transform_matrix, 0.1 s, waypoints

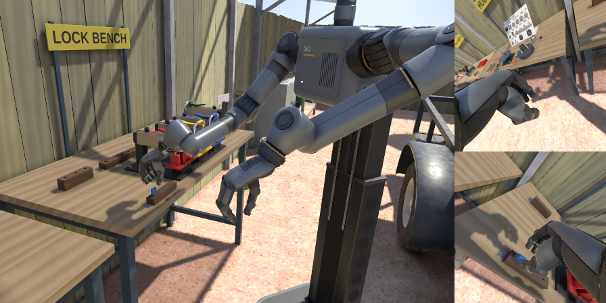R 641 -202 948, -8 -8 -99, 69 -72 1, 26, tips 17 26 124, 26 69 125, 6 68 125, -15 69 121. L 557 299 1071, 0 0 -100, -99 17 0, 24, tips 17 -27 124, 25 -67 125, 6 -67 125, -14 -67 121. Base. Camera 867 882 1437, -41 -85 -33, -91 42 3
right matrix: 0.718 0.691 -0.075 0.641 0.687 -0.722 -0.081 -0.202 -0.110 0.007 -0.994 0.948; gripper: 0.026; thumb: 0.017 0.026 0.124; index: 0.026 0.069 0.125; middle: 0.006 0.068 0.125; ring: -0.015 0.069 0.121
left matrix: -0.171 -0.985 -0.004 0.557 -0.985 0.171 0.001 0.299 0.000 0.004 -1.000 1.071; gripper: 0.024; thumb: 0.017 -0.027 0.124; index: 0.025 -0.067 0.125; middle: 0.006 -0.067 0.125; ring: -0.014 -0.067 0.121
base: 0.000 0.000 0.000

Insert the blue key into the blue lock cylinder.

right matrix: 0.719 0.691 -0.070 0.643 0.687 -0.722 -0.074 -0.201 -0.102 0.005 -0.995 0.920; gripper: 0.012; thumb: 0.017 0.032 0.124; index: 0.025 0.063 0.125; middle: 0.006 0.059 0.125; ring: -0.014 0.062 0.121
left matrix: -0.170 -0.985 -0.002 0.557 -0.985 0.170 -0.001 0.299 0.001 0.002 -1.000 1.071; thumb: 0.018 -0.026 0.123; index: 0.026 -0.068 0.125; ring: -0.015 -0.067 0.121
